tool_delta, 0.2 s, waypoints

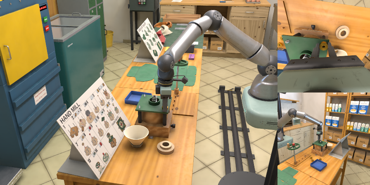R 109 688 1178, 0 100 0, -3 0 -100, 27. Base. Camera 851, -1 46 89, 100 2 0

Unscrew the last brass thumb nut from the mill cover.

R500500500500500500515 B500500500
